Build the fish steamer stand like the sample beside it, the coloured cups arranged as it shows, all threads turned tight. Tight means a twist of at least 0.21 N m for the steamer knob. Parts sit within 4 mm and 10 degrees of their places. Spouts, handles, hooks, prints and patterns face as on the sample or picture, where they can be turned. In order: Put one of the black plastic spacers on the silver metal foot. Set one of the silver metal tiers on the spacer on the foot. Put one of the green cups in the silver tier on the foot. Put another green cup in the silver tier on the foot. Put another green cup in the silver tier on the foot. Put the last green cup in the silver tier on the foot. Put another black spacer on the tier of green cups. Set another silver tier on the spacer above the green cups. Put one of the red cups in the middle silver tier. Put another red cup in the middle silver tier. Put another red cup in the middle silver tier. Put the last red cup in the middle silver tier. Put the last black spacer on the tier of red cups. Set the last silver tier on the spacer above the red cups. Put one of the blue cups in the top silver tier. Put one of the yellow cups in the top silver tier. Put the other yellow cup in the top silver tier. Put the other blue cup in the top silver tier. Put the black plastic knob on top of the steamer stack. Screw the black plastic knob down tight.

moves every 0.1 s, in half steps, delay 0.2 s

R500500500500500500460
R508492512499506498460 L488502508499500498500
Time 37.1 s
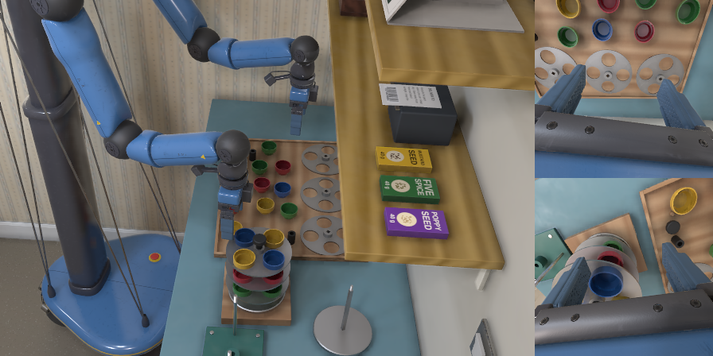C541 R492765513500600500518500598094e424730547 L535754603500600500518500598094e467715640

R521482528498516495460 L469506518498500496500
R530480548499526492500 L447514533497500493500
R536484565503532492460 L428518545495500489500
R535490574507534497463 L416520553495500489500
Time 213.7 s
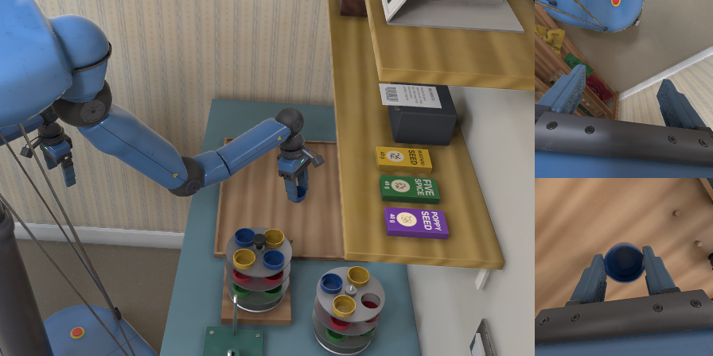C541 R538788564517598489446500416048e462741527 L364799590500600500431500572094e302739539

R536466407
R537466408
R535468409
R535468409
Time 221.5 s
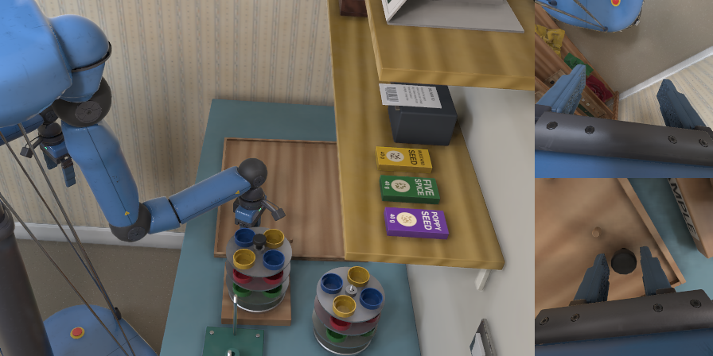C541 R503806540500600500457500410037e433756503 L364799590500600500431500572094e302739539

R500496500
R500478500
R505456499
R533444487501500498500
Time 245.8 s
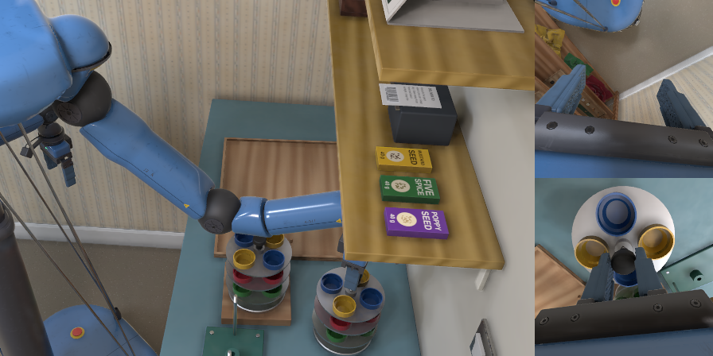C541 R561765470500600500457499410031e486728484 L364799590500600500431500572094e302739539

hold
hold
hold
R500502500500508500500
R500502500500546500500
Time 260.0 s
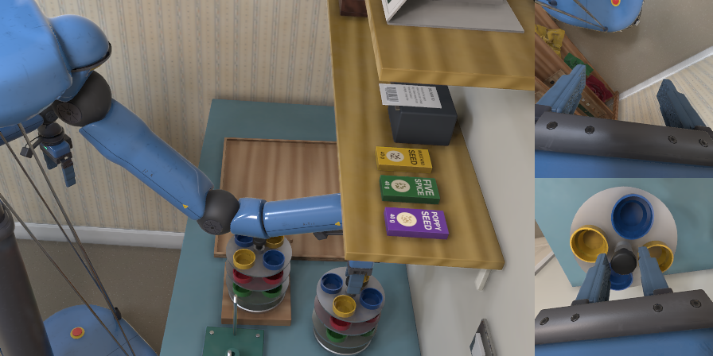C541 R561767470500600500493500600038e485728484 L364799590500600500431500572094e302739539

R500500500500392500500
R498500499499392502500
R498498499499392502500
R500498500502390501500
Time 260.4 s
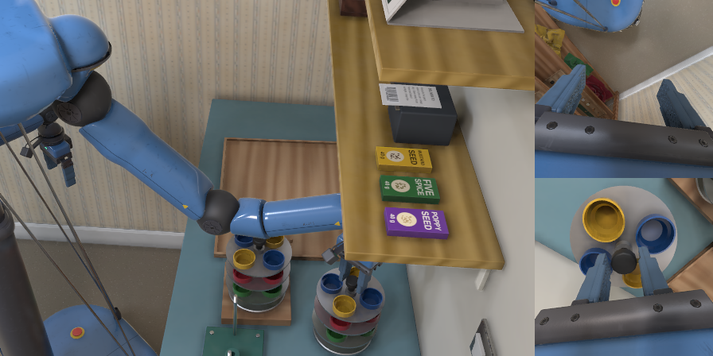C541 R561767470500600500422500562038e485729484 L364799590500600500431500572094e302739539

R500500500502390501500
R500500500500392500500
R500500500500392500500
R500500500500392500500
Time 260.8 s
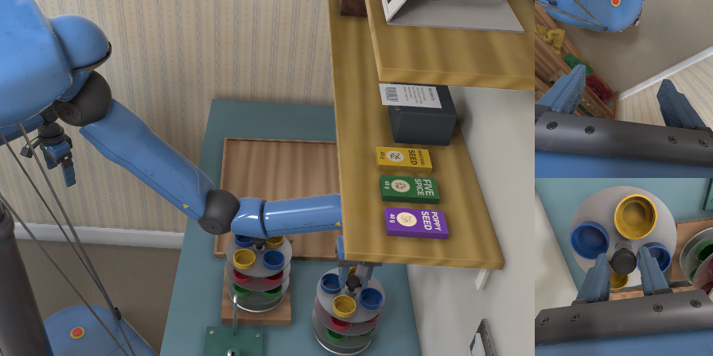C541 R561767470500600500401500484038e485728484 L364799590500600500431500572094e302739539

R500500500500392500500
R499498502500416500500
R499498502500460500500
R500500500
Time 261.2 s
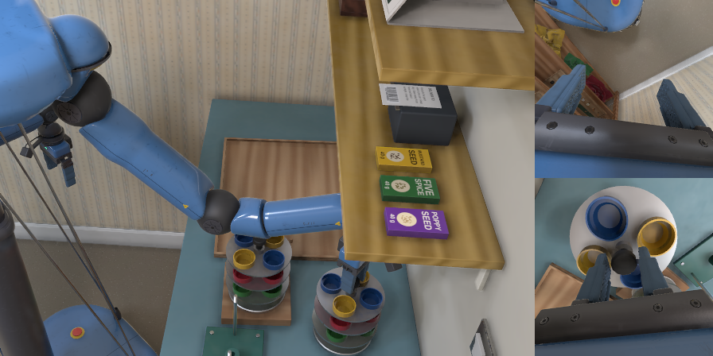C541 R561767470500600500437500423038e485728484 L364799590500600500431500572094e302739539

hold
R500500500500502500486
hold
hold
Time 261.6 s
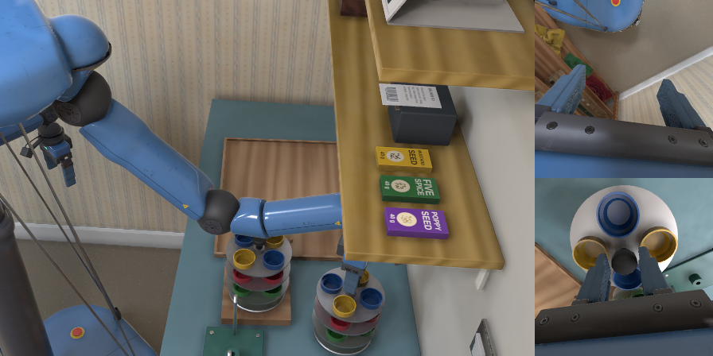C541 R561767470500600500461500408038e485728484 L364799590500600500431500572094e302739539

hold
hold
R500498500
R500498500500524500500
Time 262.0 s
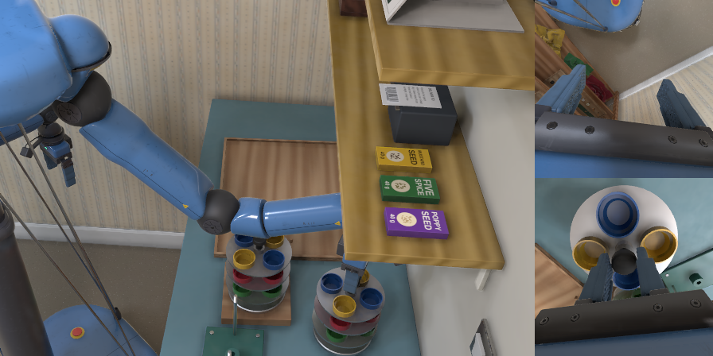C541 R561767470500600499460500408031e485728484 L364799590500600500431500572094e302739539

R500498500500568500493
R500498500501598498504
R500498500501608498500
R500498500500608500500
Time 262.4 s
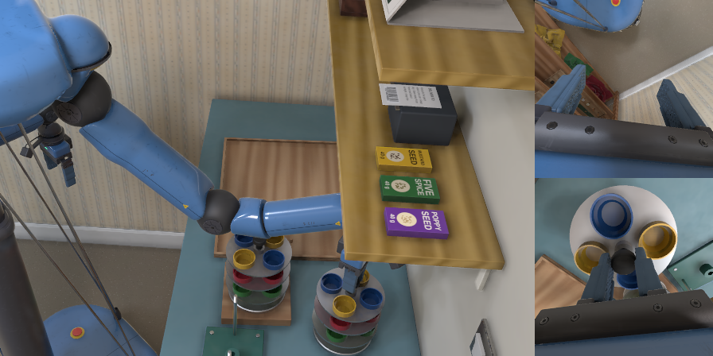C541 R561767470500600500439500421030e485728484 L364799590500600500431500572094e302739539

R500498500500608500500
R500498500498608499500
R500498500498608499500
R500498500498608499500
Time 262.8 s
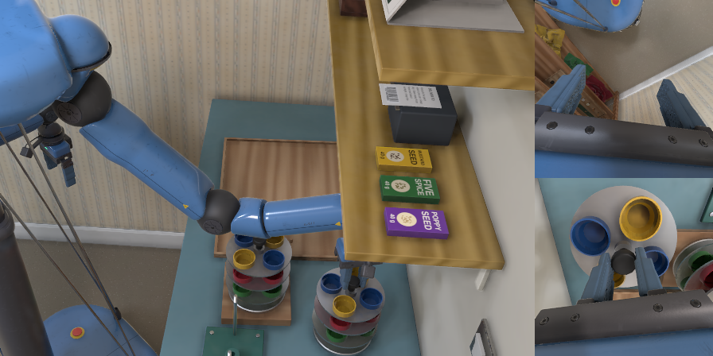C541 R561767470500600500400500491031e486728484 L364799590500600500431500572094e302739539

R500498500499608497500
R500498500499608497500
R500498500498610499500
R500498500498608499500
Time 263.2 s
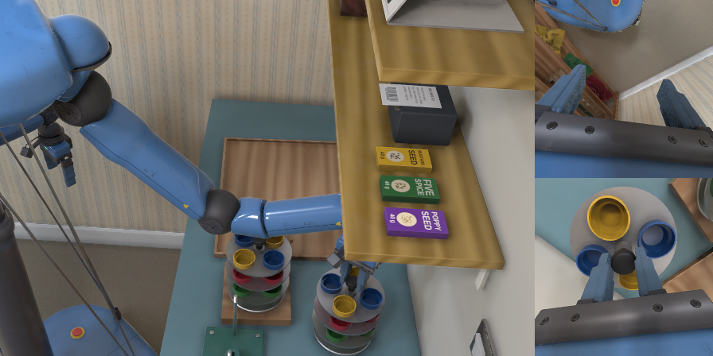C541 R561767470499600500425500567031e485728484 L364799590500600500431500572094e302739539

R500498500498608499500
R500498500498608499500
R500498500498608499500
R500498500498608499500
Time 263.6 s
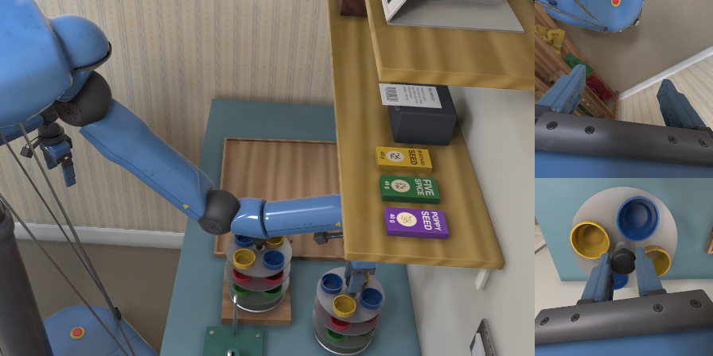C541 R561767470500600500499500600031e485728484 L364799590500600500431500572094e302739539

R500498500498610499500
R500498500498610499500
R500498500499608502500
R500498500500608500500
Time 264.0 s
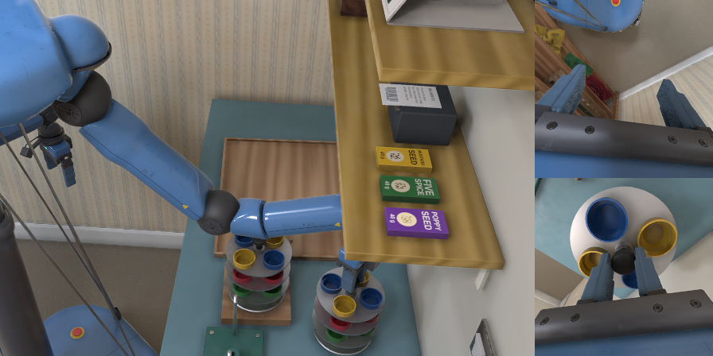C541 R561767470500600500573500568031e485729484 L364799590500600500431500572094e302739539

R500498500498608499500
R500498500498608499500
R500498500500608500500
R500498500500608500500
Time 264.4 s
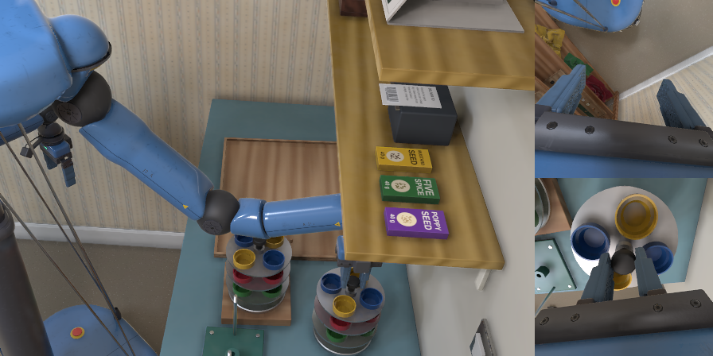C541 R561767470500600500600500492031e485728484 L364799590500600500431500572094e302739539

R500498500500608500500
R500498500500608500500
R500498500498608499500
R500498500498584499500
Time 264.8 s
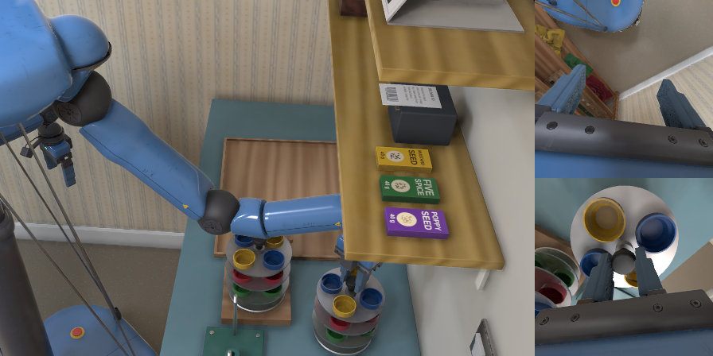C541 R561767470500600500562500421031e485728484 L364799590500600500431500572094e302739539

R500498500498540499500
hold
hold
R500498500500500500510
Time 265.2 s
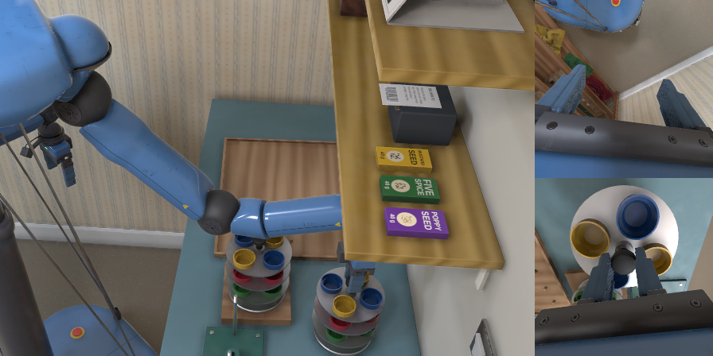C541 R561768470500600500508500400031e485728484 L364799590500600500431500572094e302739539

R500498500500500500508
hold
hold
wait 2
R500500500500492500500
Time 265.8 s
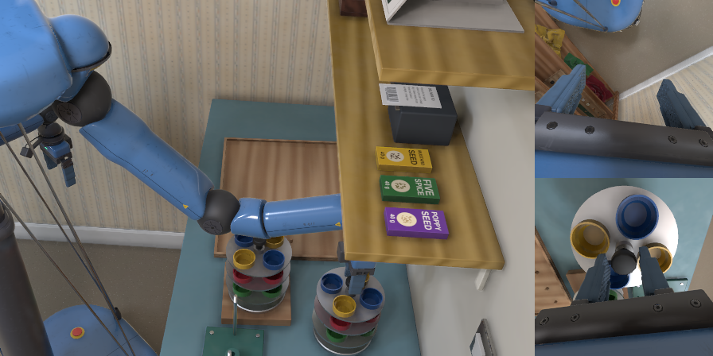C541 R561767470500600500508500400040e485728484 L364799590500600500431500572094e302739539

R500500500500454500500
R500500500500414500500
R497500501500396500500
R497500501500392500500
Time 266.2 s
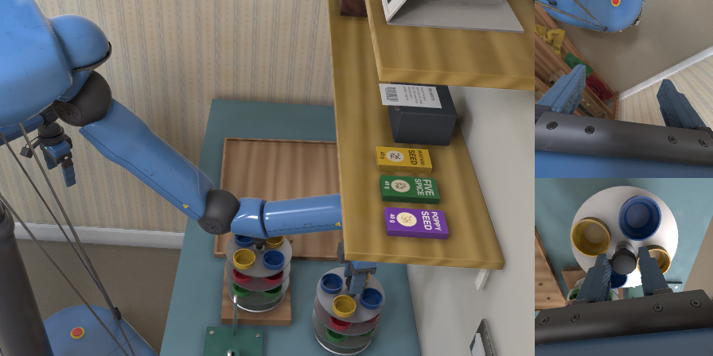C541 R561767470500600500523500403039e485728484 L364799590500600500431500572094e302739539

R500500500500392500500
R500498500500392500500
R500498500500392500500
R500500500502392501500
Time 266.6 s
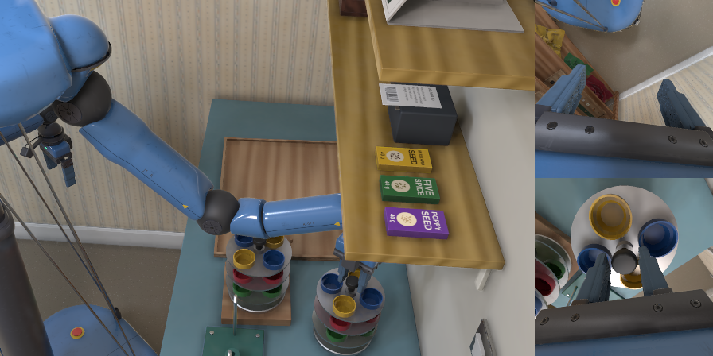C541 R561767470500600500586500449039e485729484 L364799590500600500431500572094e302739539

R500500500502392501500
R500500500500392500500
R500500500500392500500
R500498500500392500500
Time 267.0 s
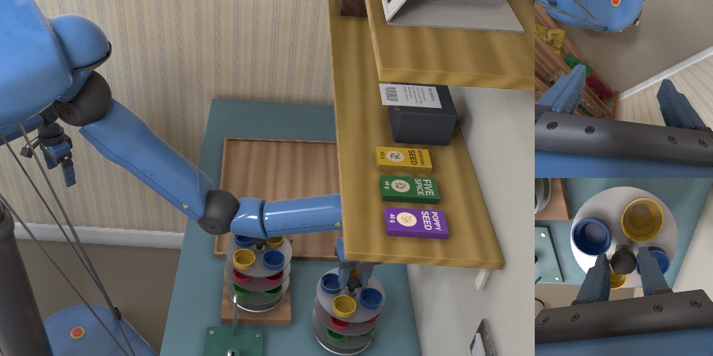C541 R561767470500600500596500529039e485728484 L364799590500600500431500572094e302739539

R500498500500392500500
R498500499500392500500
R498500499500392500500
R500500500500392500500
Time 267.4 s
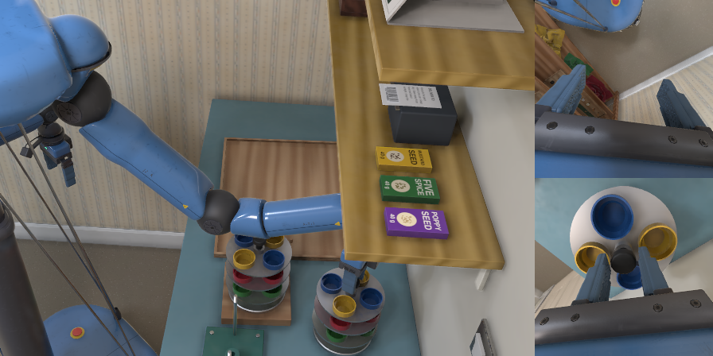C541 R561767470500600500552500585039e485728484 L364799590500600500431500572094e302739539

R500500500499392502500
R500498500499392502500
R500498500500392500500
R500500500500392500500
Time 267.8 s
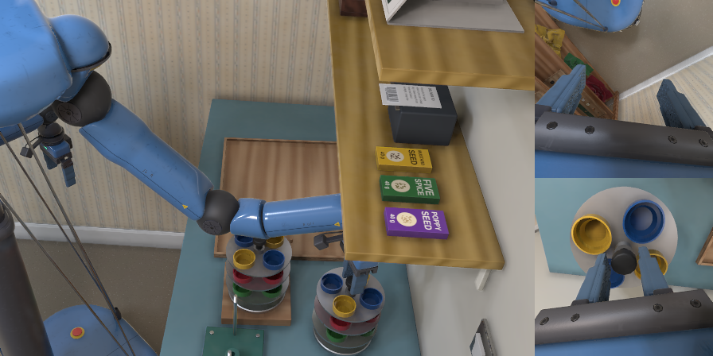C541 R561767470500600500463500593039e485728484 L364799590500600500431500572094e302739539

R500500500502392501500
R500500500502390501500
R500500500500390500500
R499500502500392500500
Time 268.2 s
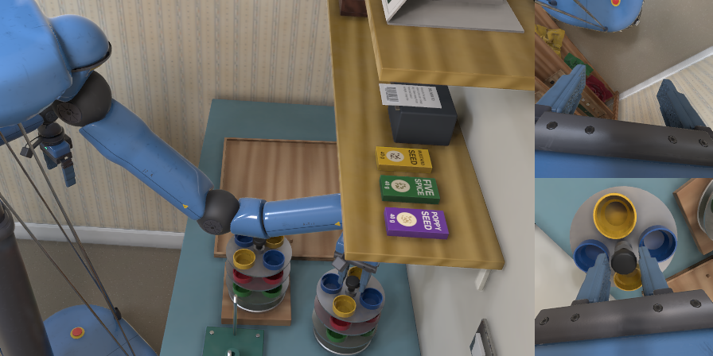C541 R561767470500600500407500536039e485728484 L364799590500600500431500572094e302739539

R499498502500392500500
R500498500500392500500
R500500500500392500500
R500500500500400500500
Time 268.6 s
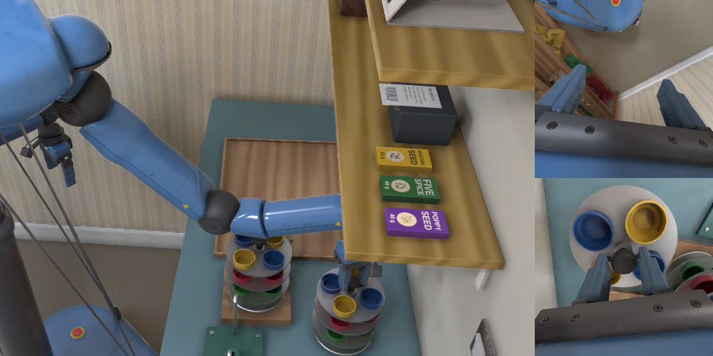C541 R561767470500600500411500455039e485728484 L364799590500600500431500572094e302739539

R498500499500438500500
R500500500500478500500
hold
R500498500500500500485
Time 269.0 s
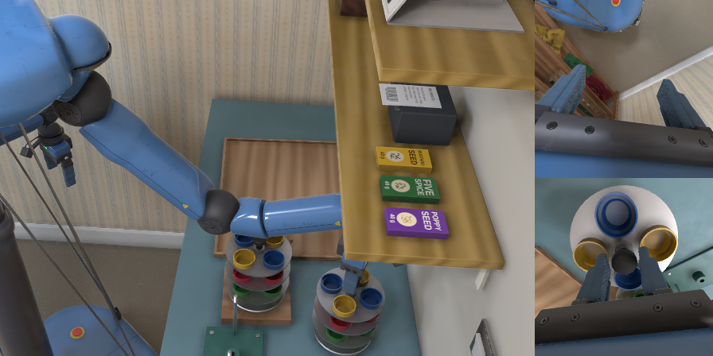C541 R561767470500600500457500410039e485728484 L364799590500600500431500572094e302739539

hold
hold
hold
hold
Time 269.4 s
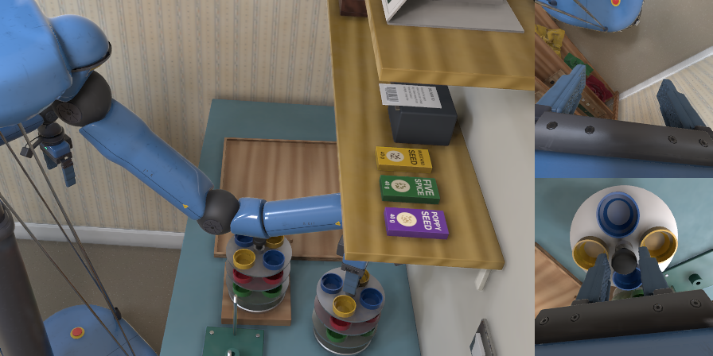C541 R561767470500600500461500408035e485728484 L364799590500600500431500572094e302739539

hold
R500500500500504500500
R500500500500516500504
R500500500500528500500
R500500500500536500500
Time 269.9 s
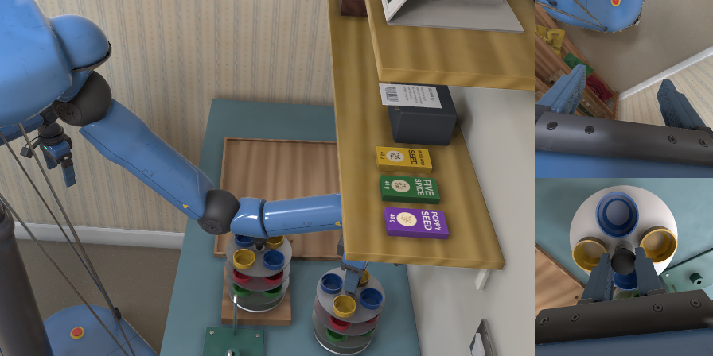C541 R561767470500600500458500409030e485728484 L364799590500600500431500572094e302739539

R500500500500536500500
R500500500500536500500
R500500500500542500500
R500500500500566500500
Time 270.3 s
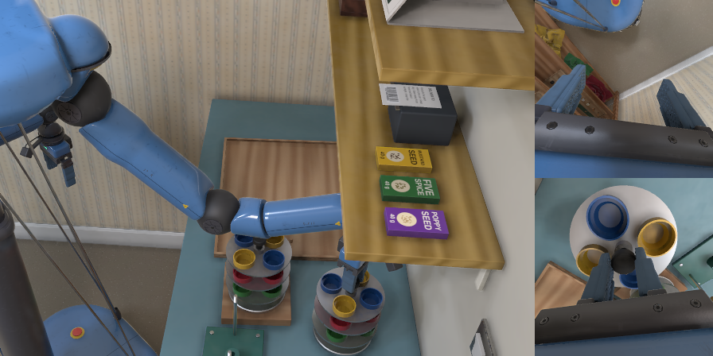C541 R561767470500600500436500423030e485728484 L364799590500600500431500572094e302739539

R500500500500592500500
R500500500498606499500
R500500500498608499500
R500500500500608500500
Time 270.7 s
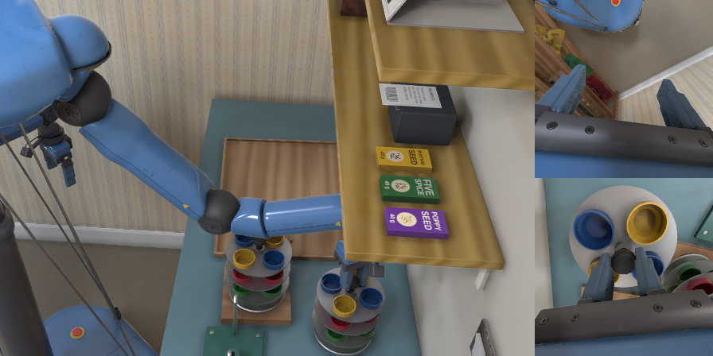C541 R561767470500600500408500460030e486728484 L364799590500600500431500572094e302739539

R500500500501608498500
R500500500498608499500
R500500500498608499500
R500500500498610499500
